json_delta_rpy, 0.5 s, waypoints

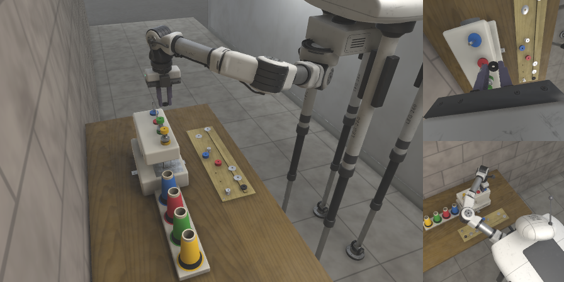R 778 -94 253, 1 -1 -100, -100 1 -1, 21. Base. Camera 949 869 775, -27 -77 -58, -94 33 0

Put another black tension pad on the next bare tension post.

{"arm": {"position": {"x": 34.4, "y": 13.2, "z": -2.0}, "rotation": {"roll": 0.3, "pitch": 0.2, "yaw": -0.8}, "grip": 0.00}, "base": {"forward": 0.3, "left": 0.2, "turn_left": 0.0}}
